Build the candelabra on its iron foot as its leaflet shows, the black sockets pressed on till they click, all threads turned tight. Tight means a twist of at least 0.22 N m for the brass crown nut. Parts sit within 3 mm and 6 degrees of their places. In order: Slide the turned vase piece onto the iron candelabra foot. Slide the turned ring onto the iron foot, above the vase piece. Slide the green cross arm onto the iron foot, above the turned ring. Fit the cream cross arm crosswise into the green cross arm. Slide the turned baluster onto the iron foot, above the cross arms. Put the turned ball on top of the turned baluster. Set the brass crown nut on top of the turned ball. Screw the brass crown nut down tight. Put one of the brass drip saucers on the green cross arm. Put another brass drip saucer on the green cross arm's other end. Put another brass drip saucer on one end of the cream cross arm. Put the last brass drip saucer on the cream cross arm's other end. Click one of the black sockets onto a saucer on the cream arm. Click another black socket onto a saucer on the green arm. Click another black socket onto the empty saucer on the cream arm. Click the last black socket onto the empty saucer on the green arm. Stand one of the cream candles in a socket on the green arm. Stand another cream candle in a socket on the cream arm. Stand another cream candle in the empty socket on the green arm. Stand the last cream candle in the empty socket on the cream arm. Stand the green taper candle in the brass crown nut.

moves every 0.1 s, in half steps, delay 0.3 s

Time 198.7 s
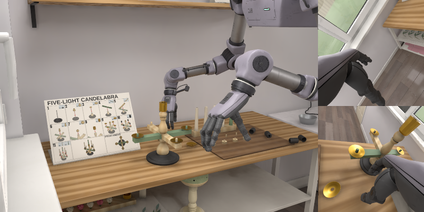C515 R524625626512599512471515406064t515507625i524586626m505587625r489540566l473538559e596542641 L546579452517597486598484513096t515512623i526395624m505394625r484394622l460398603e637548478

R566548517488498512500
R551532512493500509500
R530518509497502507500
R513508502
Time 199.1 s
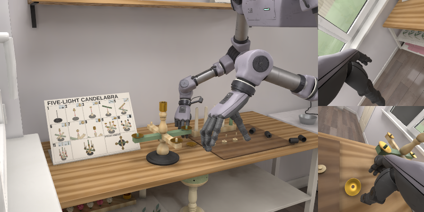C515 R541638630503600502475502403065t515506625i524587626m505587625r489540566l473538559e604538645 L547579452517597486598484513096t515512623i526395624m505394625r484394622l460398603e637548478

hold
hold
R500502498
R500514498498500498500
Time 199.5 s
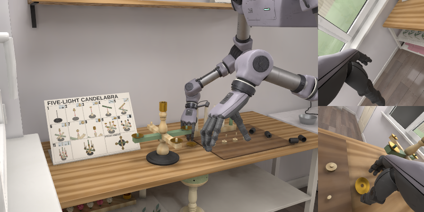C515 R545641631500600500474500404065t515506625i524587626m505587625r489540566l473538559e606537646 L546579452517597486598484513096t515512623i526395624m505394625r484394622l460398603e637548478

R500528498
R500534498
R500534498
R500530500
R500524500
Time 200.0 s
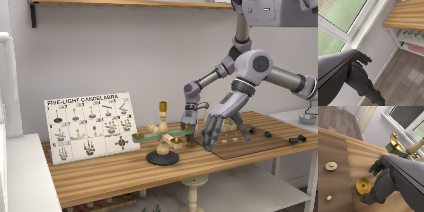C515 R544645630500600499474499404065t515506625i524587626m505587625r489540566l473538559e602540643 L546579452517597486598484513096t515512623i526395624m505394625r484394622l460398603e637548479

R500512500
R500504500
hold
Rt500501500m500498500
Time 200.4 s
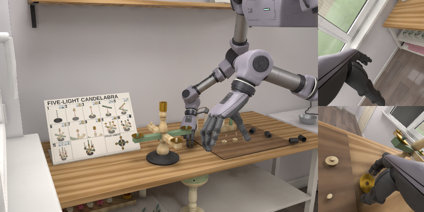C515 R545651630500600499474499404065t515506625i524587626m505587625r489540566l473538559e599542639 L546579452517597486598484513096t515512623i526395624m505394625r484394622l460398603e637548479

Rt500505500i500496500m500495500
Rt500508500i499493500m500491500
Rt500510500i499490500m500495500
Rt500504500i500496500m500495500
Rt500503500i500496500m500496500
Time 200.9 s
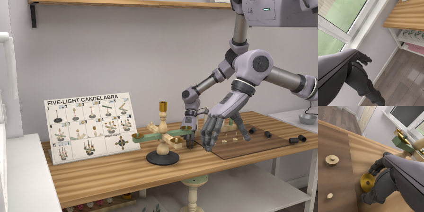C515 R545651630500600500474500404058t515510625i524583626m505582625r489540566l473538559e599542639 L546579452517597486598484513096t515512623i526395624m505394625r484394622l460398603e637548478

Rt500501500m500499500
Rr500500499l500500499
Ri500499500r500500498l500500498
hold
hold
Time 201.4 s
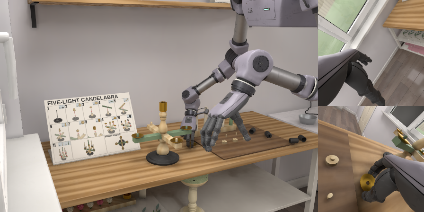C515 R545651630500600500474500404050t515513625i523578626m505578625r489540565l473538558e599542639 L546579452517597486598484513096t515512623i526395624m505394625r484394622l460398603e637548478

R498476500
R496452501
R484440499502502498500t500503500i500498500m500499500r500500499
R464438492501506494500
R433434479503514491500i500497499
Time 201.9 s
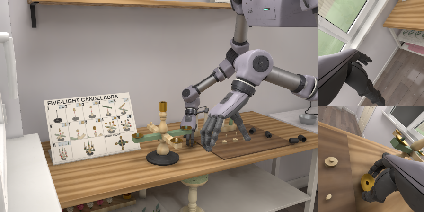C515 R544646630500600500474500404050t515513625i523578626m505578625r489540564l473538557e602540642 L546579452517597486598484513096t515512623i526395624m505394625r484394622l460398603e637548478

R410430471505522491500
R397424465505528493500m500499500
R395422465504532497500
R397418467502536500500
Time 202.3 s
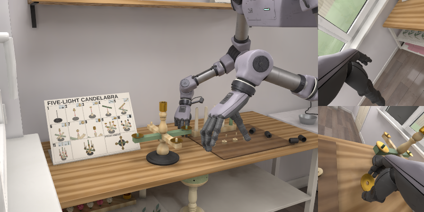C515 R532632627506600502465504407049t515513625i523578625m505578625r489540563l473538557e602538645 L547579452517597486598484513096t515512623i526395624m505394625r484394622l460398603e637548479

R402418470502540502500
R401424477501546506500
R408442483500548510500
R427466488500542510500
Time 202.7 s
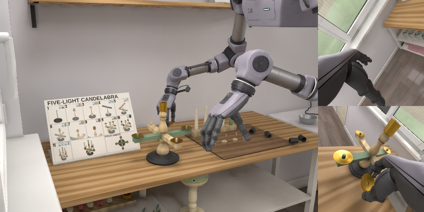C515 R510614620508600502442506419049t515513625i523577625m505577625r489540563l473538557e595541643 L546579452517597486598484513096t515512623i526395624m505394625r484394622l460398603e637548479

R452492494499532506500
R475516498499520504500
R492532499
R500526498
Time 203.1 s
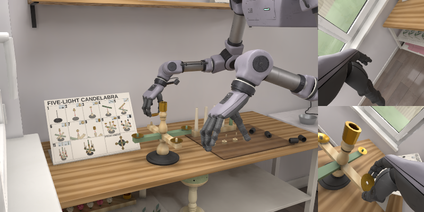C515 R494606617502600500420502440049t515513625i523577625m505577625r489540563l473538557e590544637 L546579452517597486598484513096t515512623i526395624m505394625r484394622l460398603e637548479

R500510500
hold
hold
R504502499508500509500
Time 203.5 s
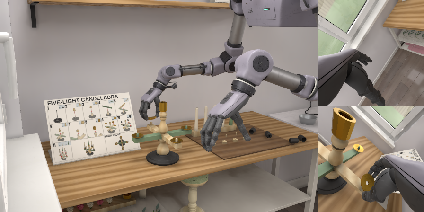C515 R493611617501600500418501442049t515513625i523577625m505577625r489540563l473538557e589545634 L546579452517597486598484513096t515512623i526395624m505394625r484394622l460398603e637548479

R504502499513500518500
R506502499513500518500
R502500502511500514500
hold
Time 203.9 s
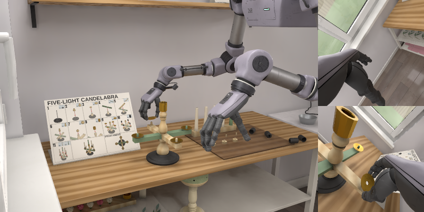C515 R493611617495600504418499442049t515513625i523577625m505577625r489540563l473538557e593546632 L547579452517597486598484513096t515512623i526395624m505394625r484394622l460398603e637548478

hold
R500500500500500502500
hold
hold
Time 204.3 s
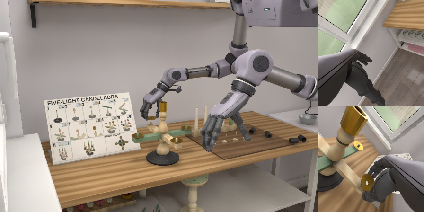C515 R493611618489599509418496442049t515513625i523577625m505577625r489540563l473538557e596547630 L546579452517597486598484513096t515512623i526395624m505394625r484394622l460398603e637548478

R500502498506500499500
R499506496511500496500
R499506496511500496500
R498506498510500498500
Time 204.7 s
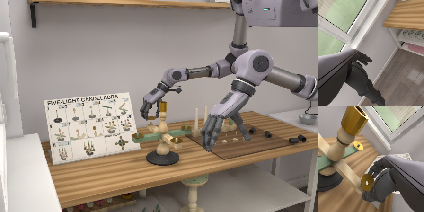C515 R493611618488599511418497442049t515513625i523577625m505577625r489540563l473538557e596547629 L546579452517597486598484513096t515512623i526395624m505394625r484394622l460398603e637548479

R498508500
R500510498
R500510500
R500514500
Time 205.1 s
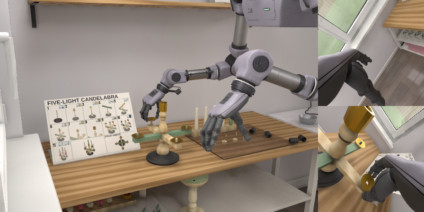C515 R493613617490598517418502442049t515513625i523577625m505577625r489540563l473538557e595549625 L546579452517597486598484513096t515512623i526395624m505394625r484394622l460398603e637548479

R500516500
R500516500
R500516500
R500516500
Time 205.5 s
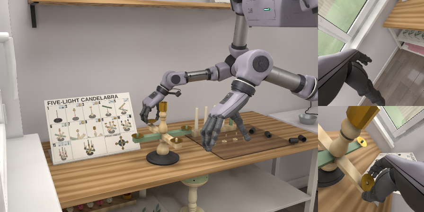C515 R493616617490598517418502442049t515513625i523577625m505577625r489540563l473538557e594549624 L546579452517597486598484513096t515512623i526395624m505394625r484394622l460398603e637548479

hold
hold
hold
hold
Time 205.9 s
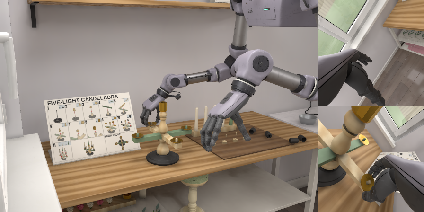C515 R493619617490598517418502442049t515513625i523577625m505577625r489540563l473538557e594549623 L546579452517597486598484513096t515512623i526395624m505394625r484394622l460398603e637548479

Rt500501500i500499500
Rt500499500i500499500
Ri500501500m500501500
hold
Rt500499500i500502500m500502500
Rt500498500i500502500m500502500
Ri500502500m500503500
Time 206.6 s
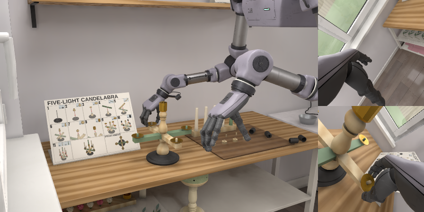C515 R493619617490598517418502442051t515512625i523578625m505578625r489540563l473538557e594549623 L546579452517597486598484513096t515512623i526395624m505394625r484394622l460398603e637548478

Rt500499500i500503500m500503500r500500501l500500501
R502486500t501504500i500496500m500496500r500500503l500500502
R504460499502498500500
R521450504510488496500t500505500
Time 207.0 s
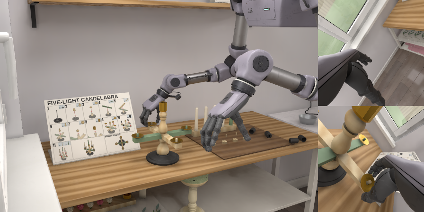C515 R493619617490598517418502442055t514510625i524581625m505581625r489540563l473538558e594549623 L546579452517597486598484513096t515512623i526395624m505394625r484394622l460398603e637548478

R544464511517472493500t500505500
R575488522526460485500t500502500i500499500m500498500r500500499
R600512536532454476500t500501500i500498500r500500498l500500499
R613532545533452470500t500501499i500499500m500499500r500501500l500499500
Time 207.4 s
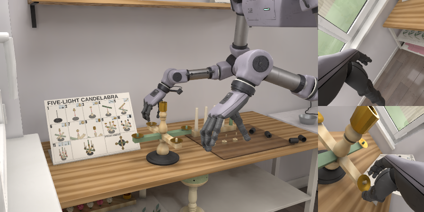C515 R498610618490597523425508435046t515516625i523576625m505576625r489540566l473538559e598548627 L546579452517597486598484513096t515512623i526395624m505394625r484394622l460398603e637548478

R614546547529456467500m500501500r500500501l500500501
R612554548524460463500t500501500i500501500l500500501
R614554551520462462500
R616552551516462463500
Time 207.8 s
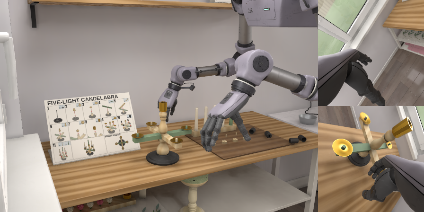C515 R520615628497591542454537419042t515518624i523575625m505575625r489540566l473537559e608544632 L546579452517597486598484513096t515512623i526395624m505394625r484394622l460398603e637548478

R618548551512462463500
R622544550510462462500
R620538550506462462500
R620534548501462461500
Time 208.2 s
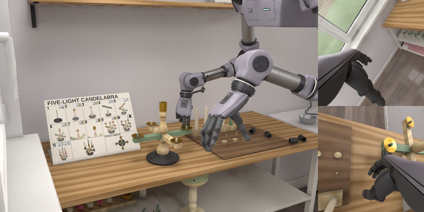C515 R546626639507584554490554417043t515518625i523576625m505576625r489540566l473538560e615541634 L546579452517597486598484513096t515512623i526395624m505394625r484394622l460398603e637548478

R624532548499462462500
R624526548497464462500
R626522547494466463500
R628516547490466463500
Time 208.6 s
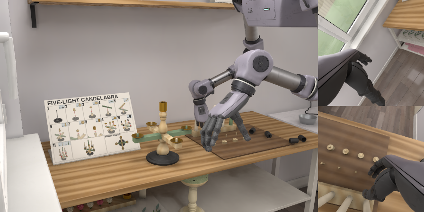C515 R572634650513580559529553421043t515518625i523576625m505576625r489540566l473538560e621539636 L546579452517597486598484513096t515512623i526395624m505394625r484394622l460398603e637548478

R629512545486466464500
R631506540481468463500
R630502538479470463500
R622498538480474467500
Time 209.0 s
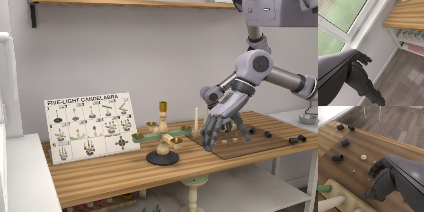C515 R599637659520580557561536429043t515518625i523576625m505576625r489540566l473538560e627535637 L546579452517597486598484513096t515512623i526395624m505394625r484394622l460398603e637548478

R616498539479476473500
R595498534482480481500
R566498527488484488500
R537500516493490493500
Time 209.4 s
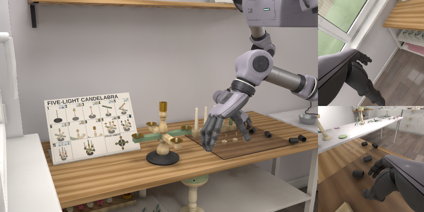C515 R626638667528582550580509441043t515518625i523576625m505576625r489540566l473538560e631532638 L546579452517597486598484513096t515512623i526395624m505394625r484394622l460398603e637548478

R515500506
hold
hold
hold
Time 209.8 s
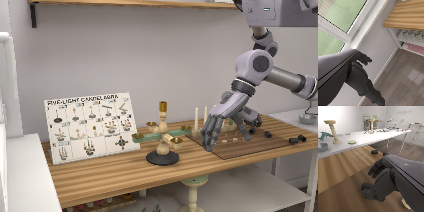C515 R636637671529583547585500447043t515518625i523576625m505576625r489540566l473538560e633531638 L546579452517597486598484513096t515512623i526395624m505394625r484394622l460398603e637548478

R498516500
R498530500498500500500
R498538500
R500534502
R500530500
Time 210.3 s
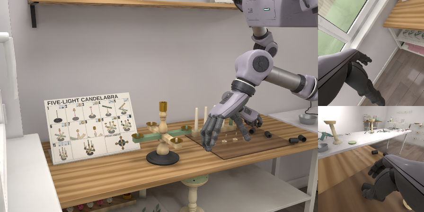C515 R636640671529584547585500447043t515518625i523576625m505576625r489540566l473538560e631533637 L547579452517597486598484513096t515512623i526395624m505394625r484394622l460398603e637548479

R500524498
R500514500
hold
R498502500
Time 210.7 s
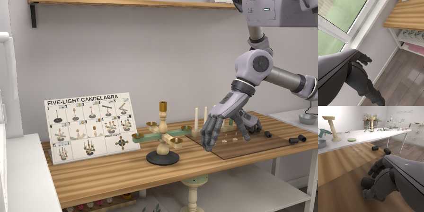C515 R636647671529584546585500447043t515518625i523576625m505576625r489540566l473538560e624538633 L546579452517597486598484513096t515512623i526395624m505394625r484394622l460398603e637548479

R498502500500500502500t500502500i500499500m500499501
Rt500506500i500495500m500496501
Rt500509500i499492500m500492501
Rt500511500i499490500m500489500
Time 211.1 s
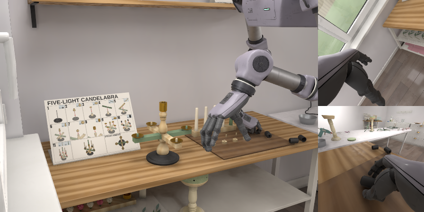C515 R636648671529584546585499447042t515518625i523576625m505575625r489540566l473538560e624539633 L546579452517597486598484513096t515512623i526395624m505394625r484394622l460398603e637548479

Rt500511500i499489500m500488500
Rt500503500i500497500m500496500
Rt501516495i500494498m500495498r500500498l500500498
Rt504531487i499487495m500488494r500500497
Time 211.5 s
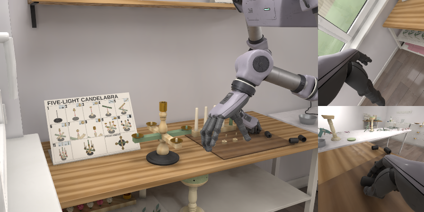C515 R636648671529584546585499447025t515527625i522567626m505567626r489540566l473538560e624539633 L547579452517597486598484513096t515512623i526395624m505394625r484394622l460398603e637548479

Rt505540480i498480492m500482491r500500497l500500497
Rt505537481r500500497
Rt505538481i498476491m500479491r500500497l500500498
Rr500500497l500500498
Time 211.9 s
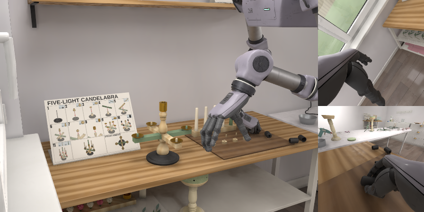C515 R636648671529584546585500447021t515531624i522567625m505567625r489540563l473538558e624539633 L547579452517597486598484513096t515512623i526395624m505394625r484394622l460398603e637548479

Rr500500497l500500498
R496498499
R496478499r500501497l500501498
R498456498t506535483i498479492m500481492l500501498
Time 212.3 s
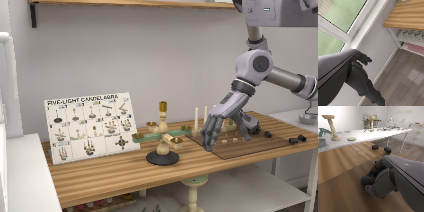C515 R636648671529584546585500447021t514531624i522567625m505567625r489540560l473538555e624539633 L547579452517597486598484513096t515512623i526395624m505394625r484394622l460398603e637548478

R493450493498500500500t506529488i499482494m500485494r500501498l500501498
R478462479494502503500t506533485i498480493m500483493r500501499l500501498
R452478456489504506500t506537482i498478492m500481492r500501499
R432492437485506509500t506539481r500502499l500501499
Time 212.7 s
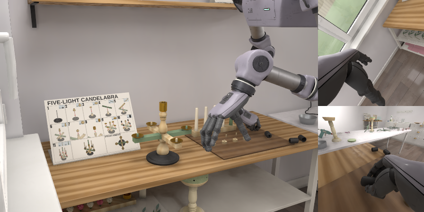C515 R635641670528584546585500447021t514530624i522566625m505566625r488541557l473539553e631533637 L547579452517597486598484513096t515512623i526395624m505394625r484394622l460398603e637548478

R411498420480506514500l500501499
R403496411478504516500
R401492411477504518500i498477492
R403490409477504520500
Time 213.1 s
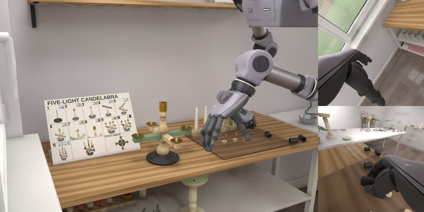C515 R621638657524590536583500444021t515530624i522566625m505566625r488543556l472540551e632532637 L546579452517597486598484513096t515512623i526395624m505394625r484394622l460398603e637548479

R403490411476504524500
R405492409474506527500
R407490410476506526500
R405486409475506529500
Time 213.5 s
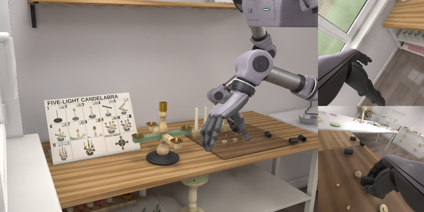C515 R600636637510598519581503442021t515530624i522566625m505566625r488543555l472540551e630535634 L546579452517597486598484513096t515512623i526395624m505394625r484394622l460398603e637548479

R407484408475508531500
R410480412475510531500t506535484i498479492m500483493
R409474410473510531500t506539481i498477491m500481492
R407470410473510531500
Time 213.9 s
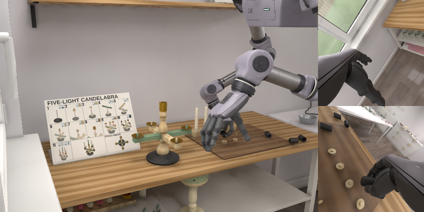C515 R579633618490599502577509437021t515530624i522566625m505566625r488543555l472540551e628538630 L546579452517597486598484513096t515512623i526395624m505394625r484394622l460398603e637548479

R412466412473512529500
R412462412473514529500
R414458415473516529500t506535484i498479493m500483493
R414454415472516527500t507539481i498477491m500481492
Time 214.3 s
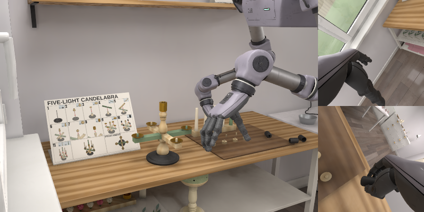C515 R559627598468594485569512429021t515530624i522566625m505566625r488543555l472540551e626541624 L546579452517597486598484513096t515512623i526395624m505394625r484394622l460398603e637548479

R412448414470518527500
R415446417470520527500t506539481
R422446426470520525500t505535484i498479492m500483493
R428448433471518521500t506539481i498477491m500482492
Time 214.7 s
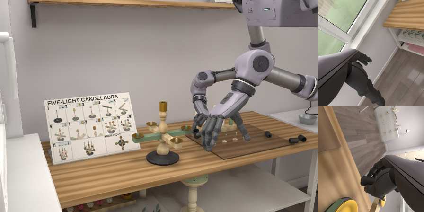C515 R539616579448581472558510419021t515530624i522566625m505566625r488543555l472540551e622545616 L546579452517597486598484513096t515512623i526395624m505394625r484394622l460398603e637548479

R444464449478516516500
R461482464484512513500
R480508479489508508500
R493526493t504533486i498481493m500485494
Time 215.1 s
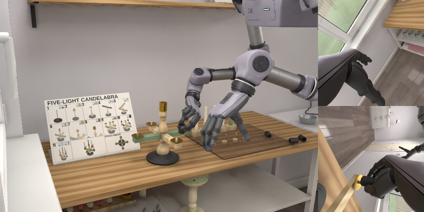C515 R523606565432565467545501411021t515530624i522566625m505566625r488543555l472540551e619547608 L546579452517597486598484513096t515512623i526395624m505394625r484394622l460398603e637548479

R498522498t504528489i499483494m500487495
hold
hold
hold
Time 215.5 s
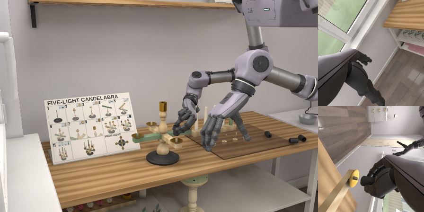C515 R520608562429561466542499409021t515530624i522566625m505566625r488543555l472540551e617548607 L546579452517597486598484513096t515512623i526395624m505394625r484394622l460398603e637548479

R502506500499500496500
R502510500499500494500
R502510500
R500510500
R500510500
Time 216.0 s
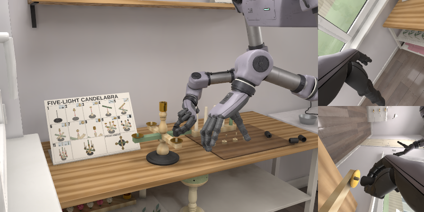C515 R521609562430562466542498409021t516529624i522566625m505566625r488543555l472540551e617549607 L546579452517597486598484513096t515512623i526395624m505394625r484394622l460398603e637548478

R500510500
R500510500
R500510500
R500506500
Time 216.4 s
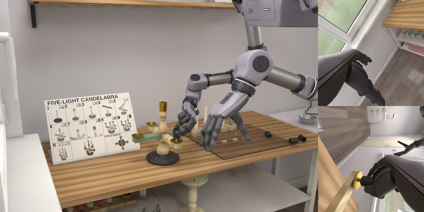C515 R521611562430563466542497409021t516529624i522566625m505566625r488543555l472540551e616549607 L546579452517597486598484513096t515512623i526395624m505394625r484394622l460398603e637548478

hold
hold
R500506500
R500512500
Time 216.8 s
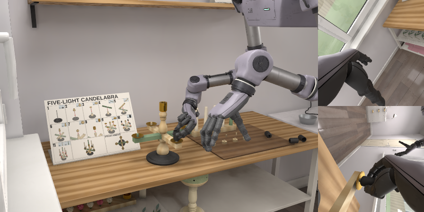C515 R521613562430563466542497409021t516529624i522566625m505566625r488543555l472540551e615549607 L546579452517597486598484513096t515512623i526395624m505394625r484394622l460398603e637548479

R502514502
R502516502
R505518503t503531488i499482494
R507520503t505534485i498480493m500485493
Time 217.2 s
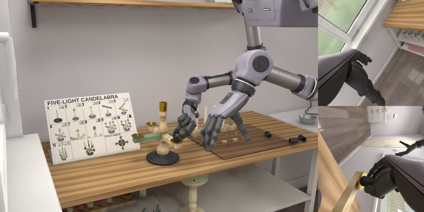C515 R521615562430563466542497409021t515529624i522566625m505566625r488543555l472540551e615549607 L546579452517597486598484513096t515512623i526395624m505394625r484394622l460398603e637548479

R509522505t506538482m500482492
R509524505t507540480i498479492m500481491
Rt508539481
hold
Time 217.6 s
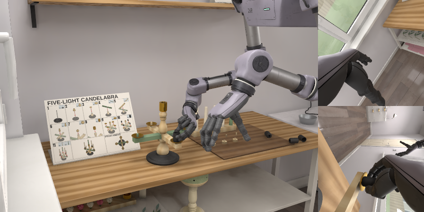C515 R521616562430562465542497409021t512530624i522566625m505566625r488543555l472540551e615549607 L546579452517597486598484513096t515512623i526395624m505394625r484394622l460398603e637548479

hold
R504510501
R502502500504498497500
R498496498
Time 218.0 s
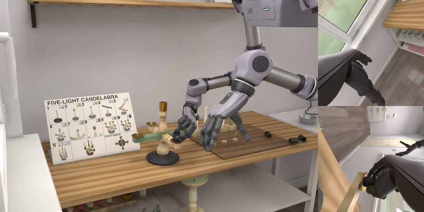C515 R521617562430562465541496409020t510530623i522566625m505566625r488543555l472540551e615549607 L546579452517597486598484513096t515512623i526395624m505394625r484394622l460398603e637548479

R496490499
hold
R497492496
hold
